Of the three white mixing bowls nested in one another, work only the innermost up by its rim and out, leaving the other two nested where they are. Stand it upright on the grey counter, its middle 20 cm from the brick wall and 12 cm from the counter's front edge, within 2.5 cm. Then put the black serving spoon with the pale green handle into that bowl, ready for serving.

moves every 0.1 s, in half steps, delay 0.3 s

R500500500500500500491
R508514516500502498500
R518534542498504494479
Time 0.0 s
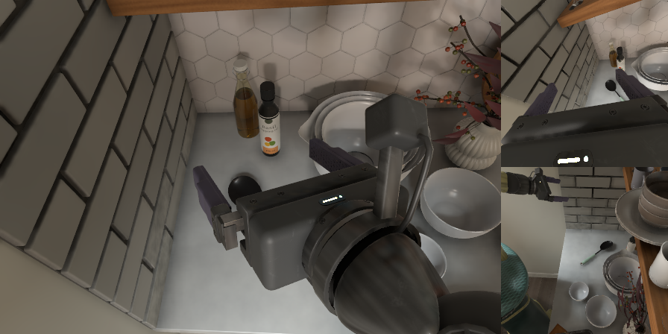C554 R495566299457540581590521538110e583507220

R526550564496504492500
R530558574496504490488
R534564576496506490500
R534562576496508490488
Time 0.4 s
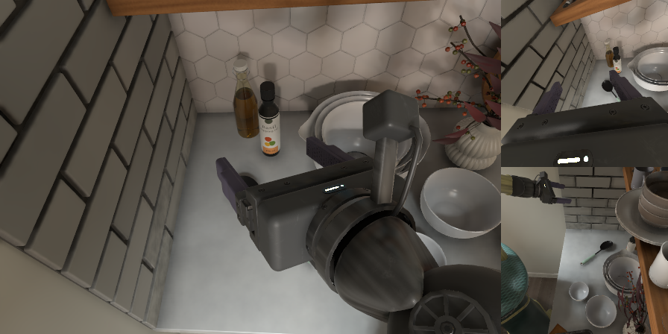C554 R498571305459542581591519536089e582508223

R534562576496506490500
R532562574496506490489
R534562574496506490500
R534562574496506492488
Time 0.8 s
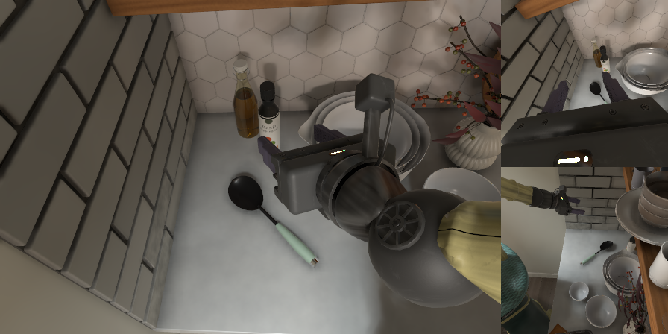C554 R505585323467548581594512531065e576511235

R532564574494508492500
R534564574494508490488e478538560
R534562574496506490500e478540558
R532562574496506490488
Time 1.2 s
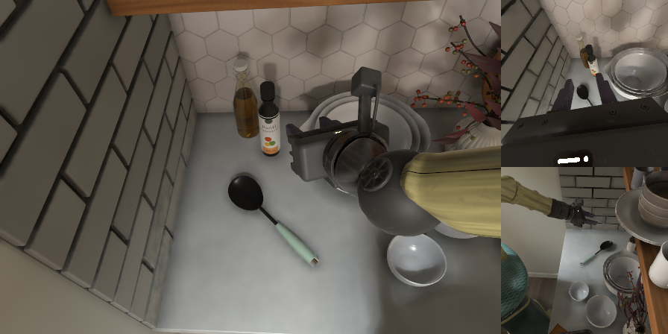C554 R512600340474553581596507526042e572517249

R534562574494508490500
R534562574494508492496
R532562574496508492500
R532564572496508492500
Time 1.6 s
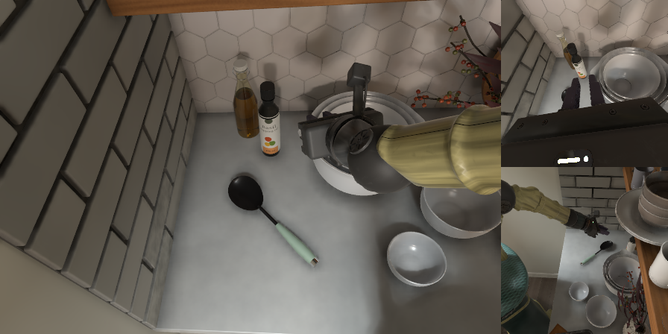C554 R520614356483558580598500521018e568526263

R528564566494506492500
R526564558496506492500
R520560542498504494500e482554536
R512556526498502496500
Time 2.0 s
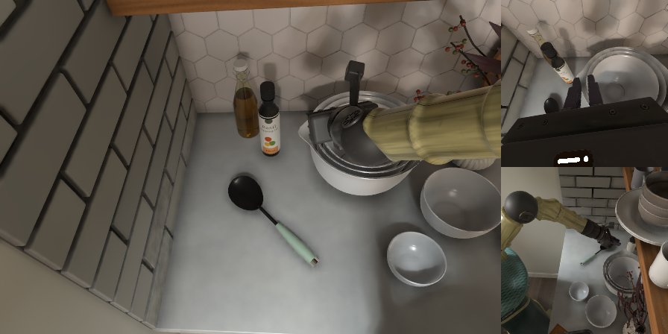C554 R527629373492562578599495515014e564538276

R504538512
R502514504
R502500500
hold
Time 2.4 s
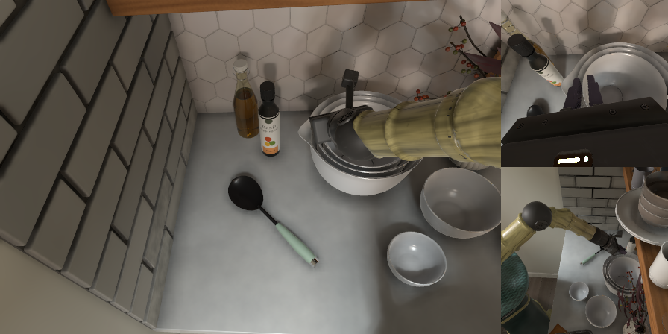C554 R530642381496564577599491513014e560550284

hold
R496514500
R494536502
R494548504
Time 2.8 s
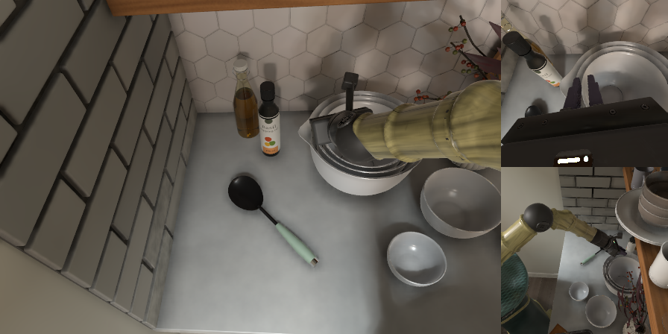C554 R531643382496564577599491513014e560552285

R494548504
R496540502
R498528500500500498500
R498518500500500494500
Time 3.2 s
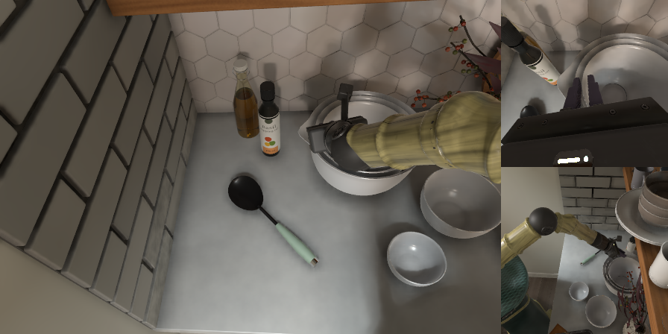C554 R530651382496564577599491512014e560557288

R500518498500500492500
R498512500502502490500
R498508504502500488500
R500508504502498486500e470514492
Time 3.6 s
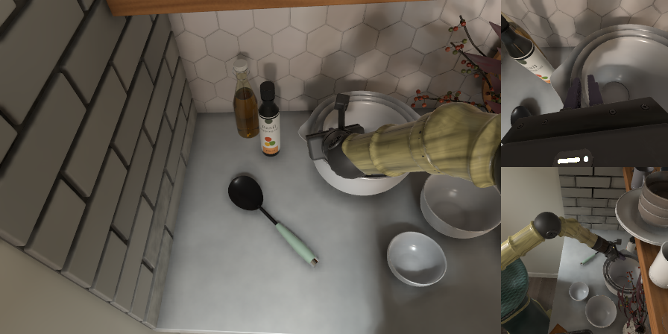C554 R530657383498564577599488512014e559562291

R502512506502500484500e472518494
R500516508500500486500e478522498
R502512508500500486500
R508510506500500490500
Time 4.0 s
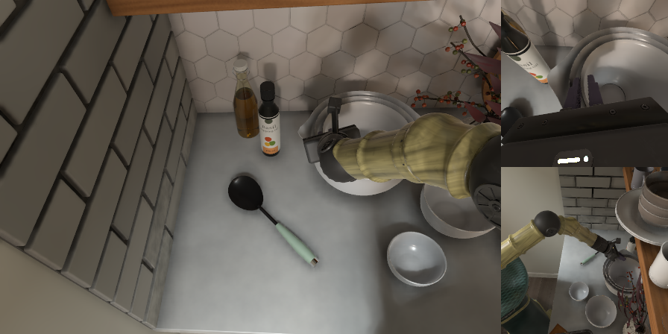C554 R530658384504562578597479512014e554565289

R508510504500502496500
R506506504
R502504502500500500487
hold
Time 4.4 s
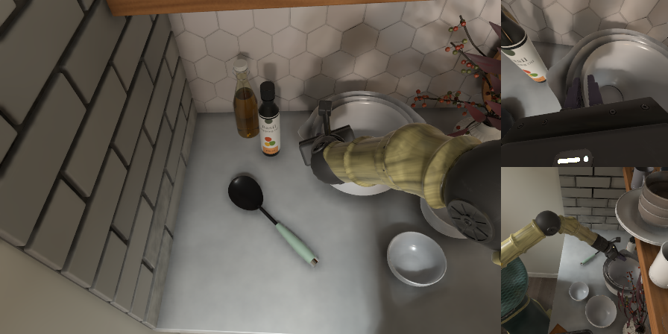C554 R530660385509562578595471512014e550568289

hold
R500502500
hold
hold
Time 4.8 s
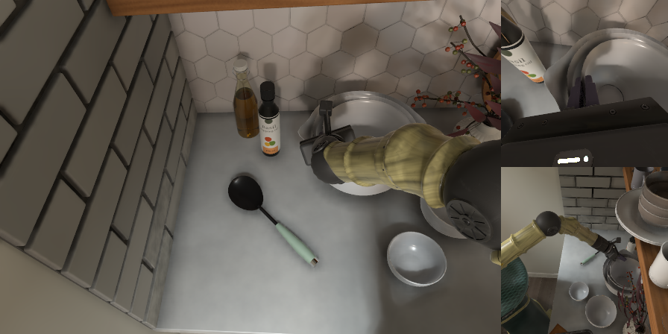C554 R530660385509562578595471512006e550569289

R502474500502500506500
R504448500504500512500
R506426502506502518500
R506422498508504520500
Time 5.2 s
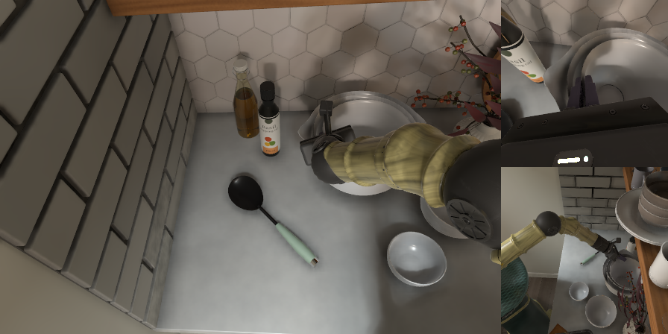C554 R530660385509562578595472511006e550569289

R506422500510504522500
R504424500512502524500
R502422500512504524500
R498420500512504524500
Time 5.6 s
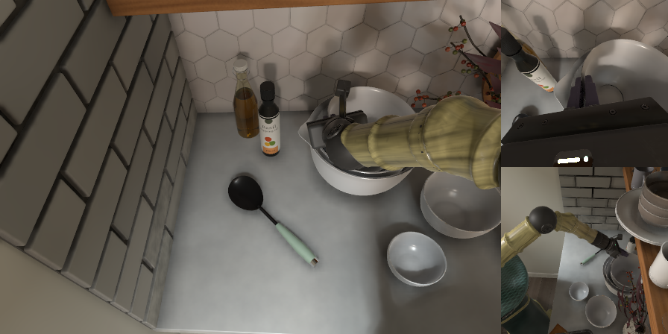C554 R531643385500558582599489508006e559555287

R488422498514504524500
R478428494512504524500e520468484
R466434490510500522500e506474482
R454442484508498518500
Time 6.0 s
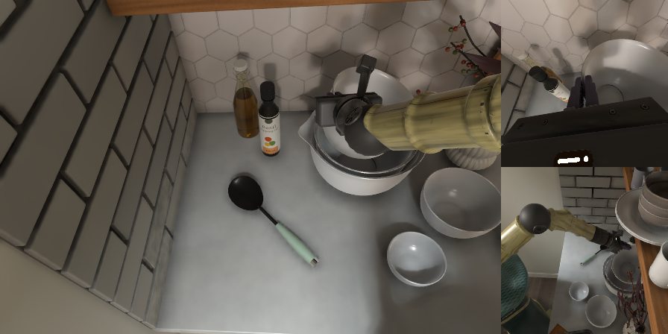C554 R531627385492551586600506505006e567548285

R448452474506498512500
R446462466504494504500
R446472456502492498500
R448482450502490494500
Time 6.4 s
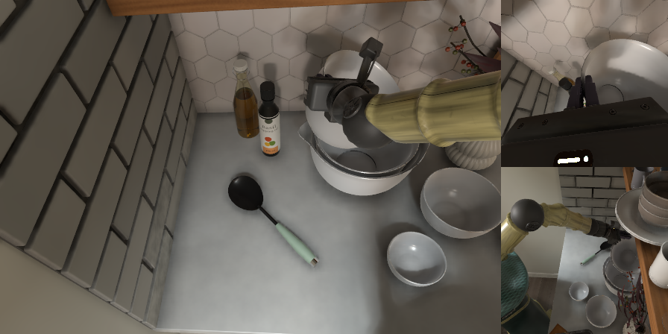C554 R523614383485543589597522506006e570541281

R450490446500488490500
R452498444498488488500
R454506442498488488500e474486472
R454514440498488488500e472490474
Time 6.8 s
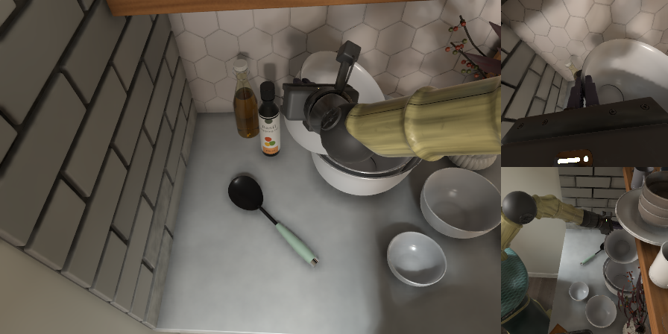C554 R510609371479543588597519514006e565536274

R454518438500486486500e474494478
R452524436498486486500
R450530432498486486500
R446536426498484484500
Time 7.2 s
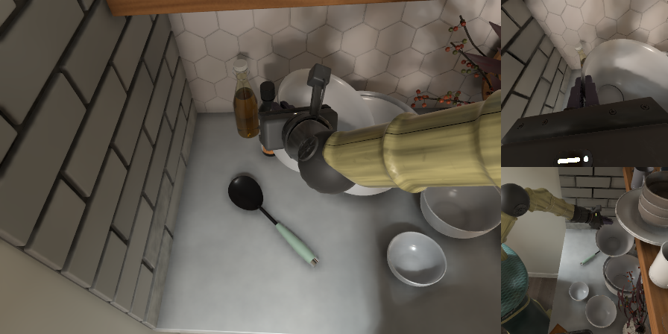C554 R499612358475546585597510523006e560534268

R446544422498484484500
R446546420498484484500
R448548422500484482500e454516480
R448550422500484482500e450520478
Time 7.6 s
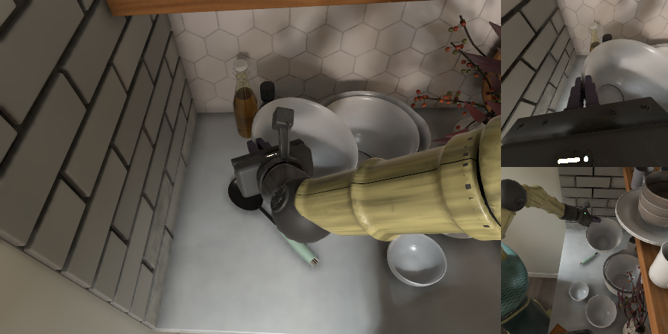C554 R489619344471550582594501533006e555534266

R448554424500484482500e450524482
R450556426500486484500e448528484
R454560428502486484500e446534482
R454564428502486484500e452542494
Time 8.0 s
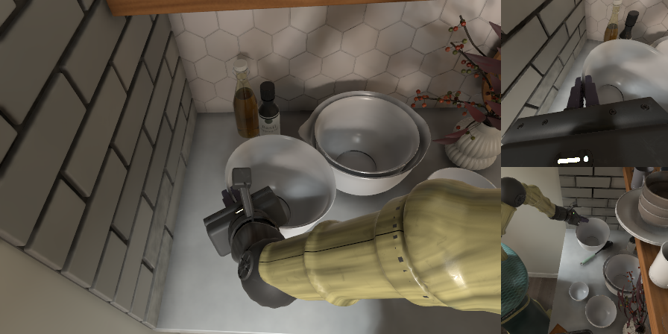C554 R476632324468555577588488545006e543539261

R458566434502488486500e458550506
R464566444502488488500e464554512
R474560460502492490500e472554518
R484552474502496494500
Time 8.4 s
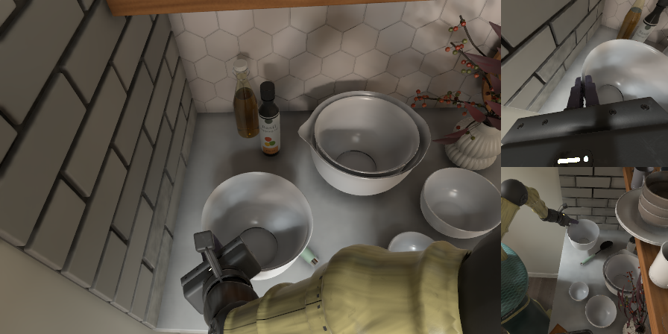C554 R466646308467558574581478554006e532548259

R492542486502498496500
R498532494
R500524498500498498500
R500518498
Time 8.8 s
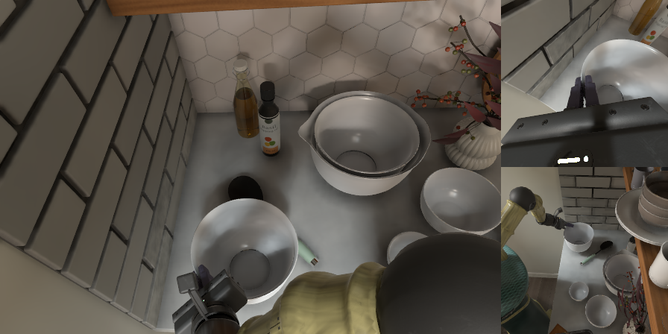C554 R462658302466559574578474557006e526559262

R502510500
hold
R502502500
hold
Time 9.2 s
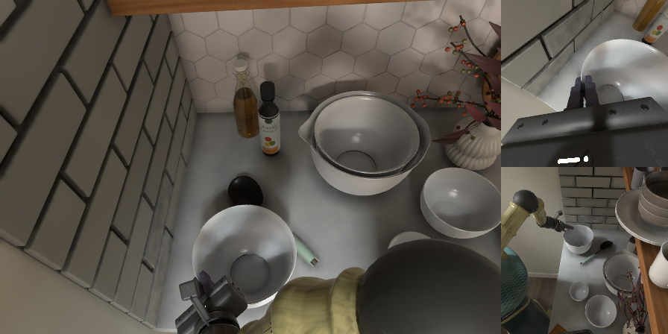C554 R462662302466559573577473557006e525562263

R500498500
hold
hold
R500500500502500500500
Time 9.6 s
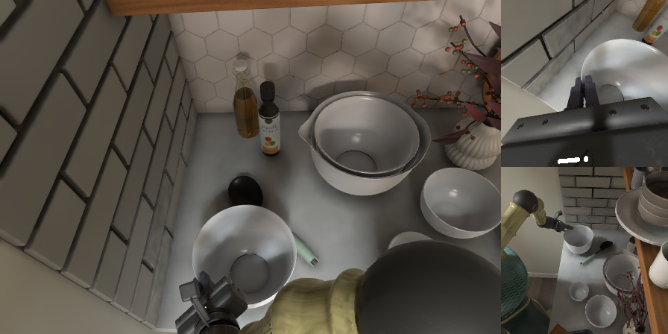C554 R462662302466559573577473557006e525562263

R500500500502500500522
R500500500500500500500
hold
hold
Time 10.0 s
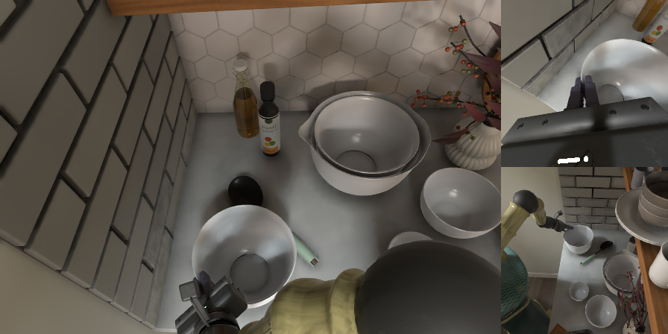C554 R462662302466559574577473557006e525562263

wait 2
R494474492
R490448486498498502503
R506436486496496508500
R532442496494494512500
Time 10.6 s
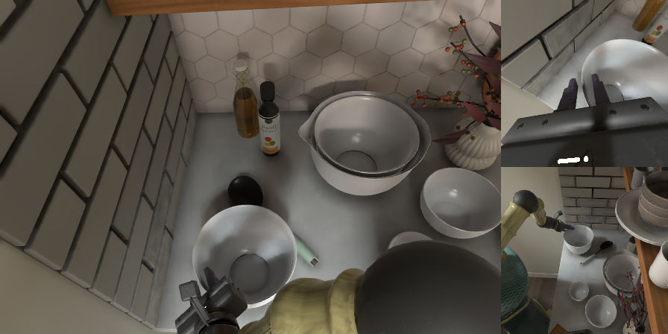C554 R462662302466559573577473557028e525562263

R560460516494494512500
R582482532494496510506
R590494538494496508500
R590498540494496506503e570476538
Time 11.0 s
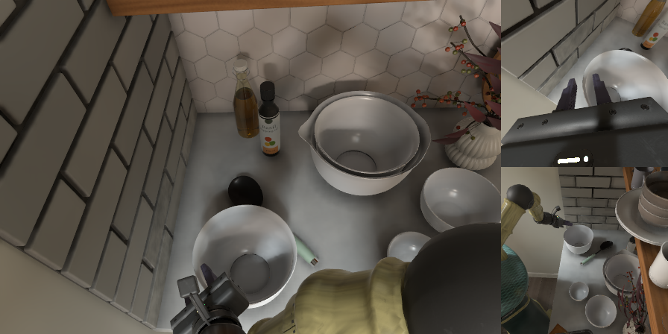C554 R464650300461559571577479560031e532551262

R590502538494498506500e570482536
R592506538494498506504e574490540
R592508540496498506500
R590512540496498506500
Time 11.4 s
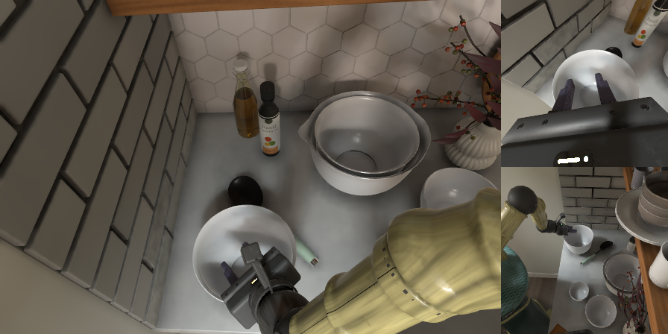C554 R483647308455559567576486563040e548544271

R586522540496496506500
R580534540494496504500
R564556536494498504500e562548552
R542576530496498504503e540570556
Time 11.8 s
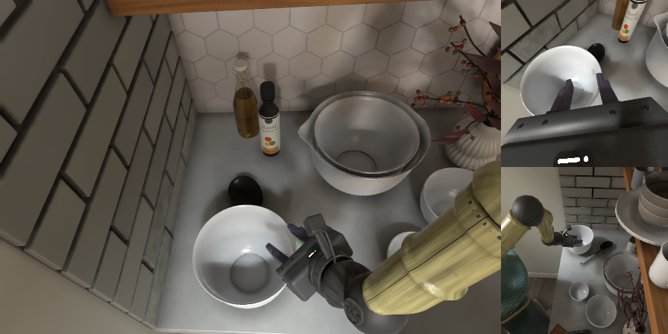C554 R503649316451559564576493565044e565543281

R514586522496496504500e514584552
R492586514e496584544
R484574506e490576534
R488556502498500500500e486558520
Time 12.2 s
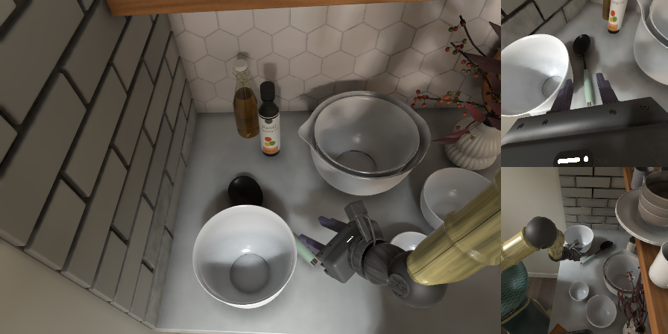C554 R517661324448560560574498567046e579554292

R494530500
hold
R500500498
hold
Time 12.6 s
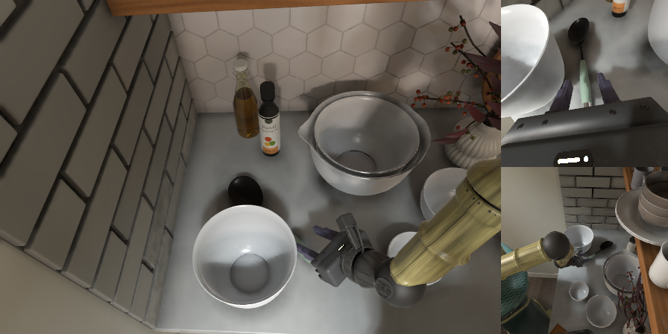C554 R515678327446561558573500568047e577571300

R498502500
R492520500500502500500
R488538502500506500500
R486544504502506500500
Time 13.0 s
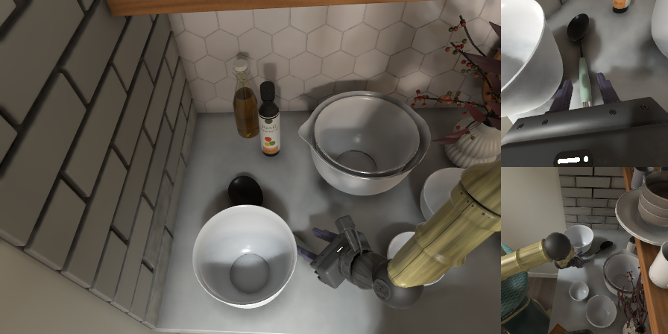C554 R515679326446561558573500568047e577571300

R488540504502504500500e478542506
R492532502e484532504
R494522502500502500500e492524504
R498512504e496512502
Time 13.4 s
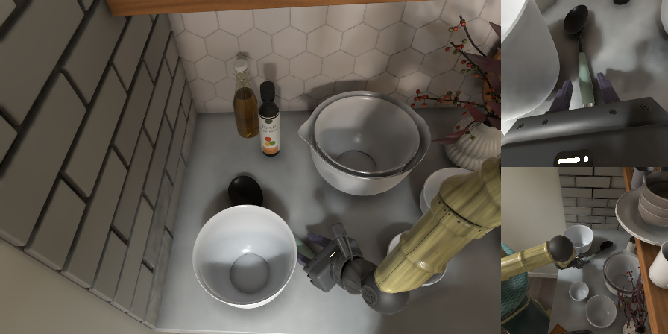C554 R512687327448560561576500565047e574579302

Re498504500
hold
R500498498500500500460
R500498500500500500460
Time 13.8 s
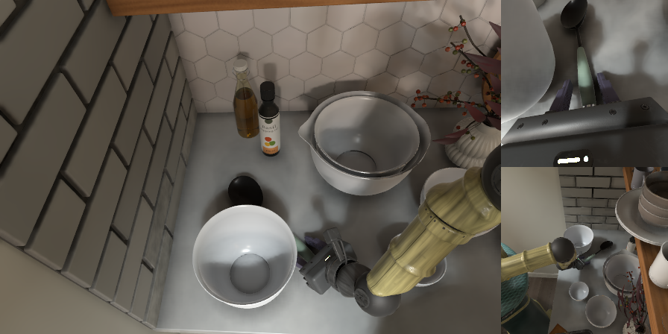C554 R511691328449560561576500564047e571584303

R500498500500500500460
R500500500500500500474
hold
hold
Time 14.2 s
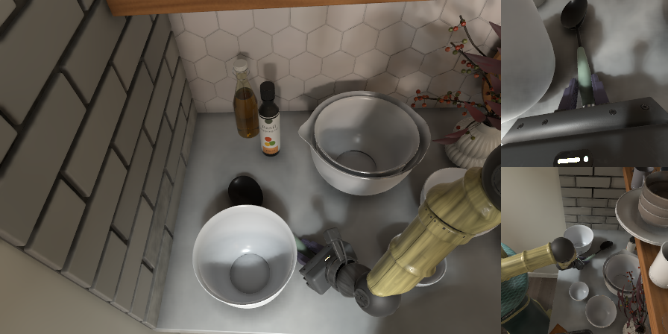C554 R511691328449560561576500564020e571584303

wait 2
R508466498
R516428494498496500500e522426486
R526406490498494500500e534402478
R530400484496492500500e544396470
R528398482494490498500e548392458
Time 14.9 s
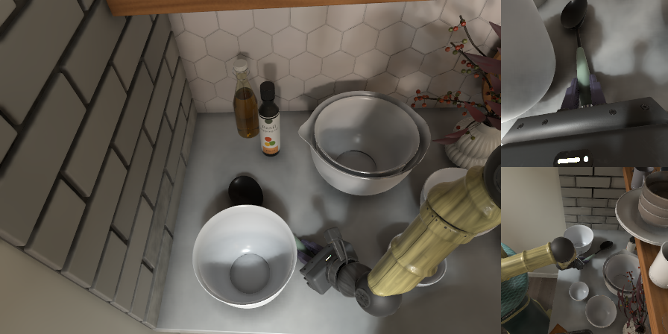C554 R511689327449560561576500564020e572581302

R524398476494488496500e546390448
R520400466492484494500e542390436
R516402458488482490500e548398430
R510410450484480486500e548408424
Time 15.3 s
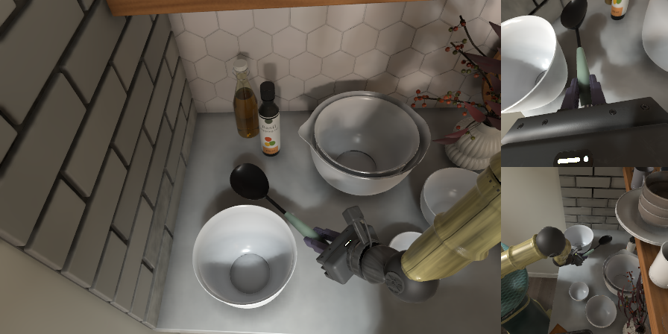C554 R518667325446563556572501569020e581558295

R504420442484476484500e532418420
R498438440482474480500
R494454446482476476500
R492470458484480474500
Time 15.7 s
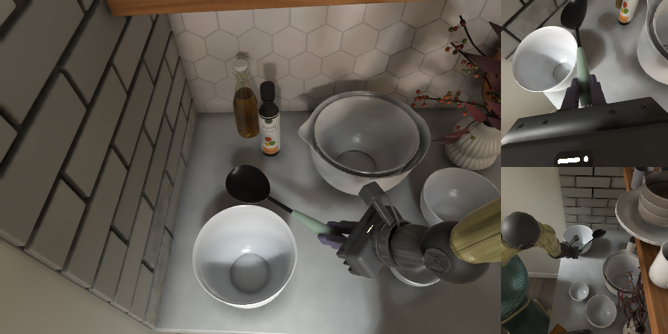C554 R521646315445572542563502578020e591535280

R488482468484484472500
R484494478484488470500
R484502484486490468500
R482510490488492466500
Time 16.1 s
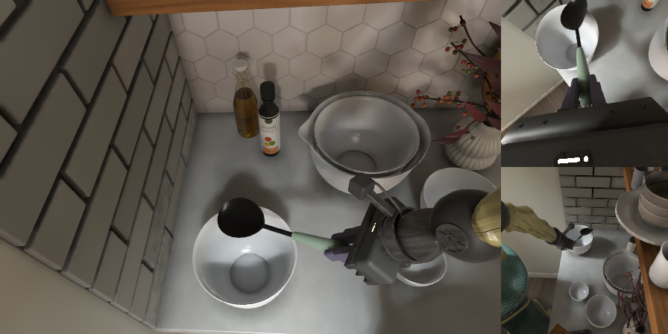C554 R521635303453585522548503588020e589523264

R480518496490494466500e412520490
R478530502492496470500e412530498
R476536506494496476500e422536504
R480536506496498486500e442532508
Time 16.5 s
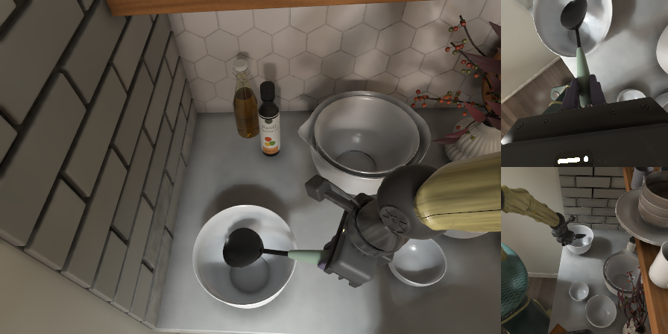C554 R517636299478597508541502591020e568523258

R484530506e466524510
R490524504
R492518502
R496508502
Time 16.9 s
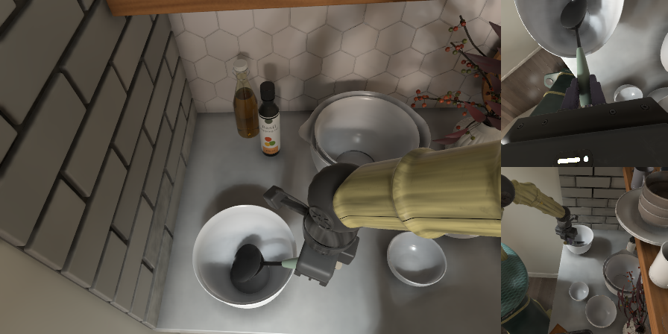C554 R513643300493600503539500592020e556529259

hold
hold
hold
hold
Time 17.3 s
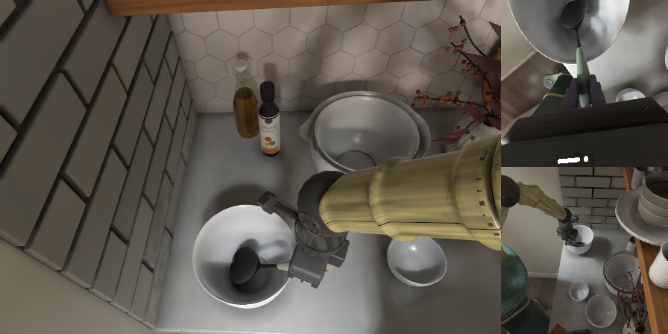C554 R511647301493600503539500592020e553532261

R498500500500500500526
hold
hold
hold
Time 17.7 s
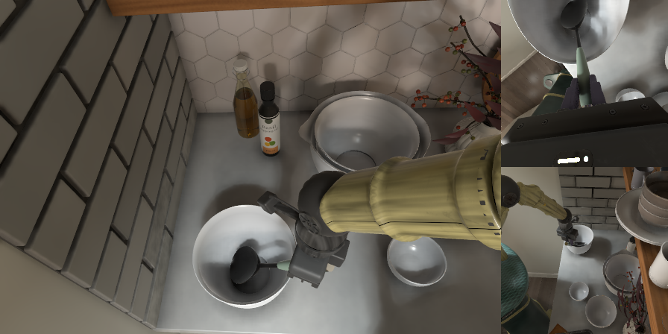C554 R511647301493600503539500592020e554531261

R502482498502500504500
R504450498504500512500
R508432496508500520500
R510432494512500526500
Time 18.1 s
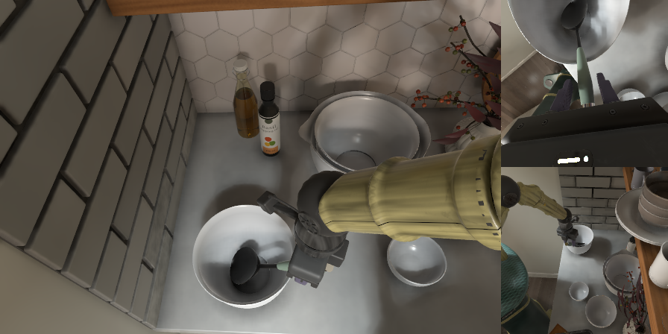C554 R511647301493600503539500592046e553532261

R510438496514500528500
R508442496512500528500
R506454498508500520500
R504478500
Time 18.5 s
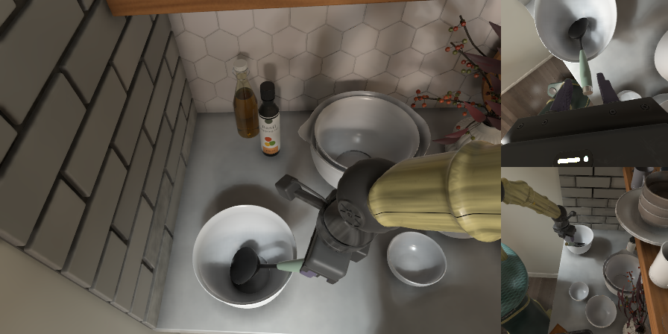C554 R513633300477597510539500592046e564523255

hold
hold
hold
hold
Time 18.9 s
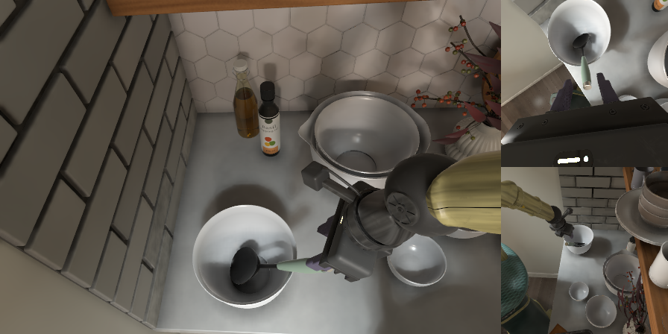C554 R514625300466593515539499592046e575517251

hold
hold
hold
hold
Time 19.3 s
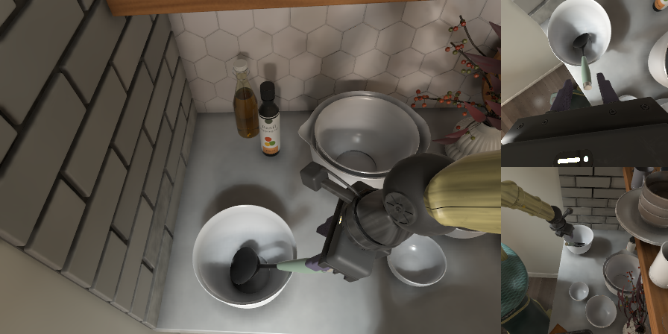C554 R514625300466593515539500592046e575517251

hold
hold
hold
hold
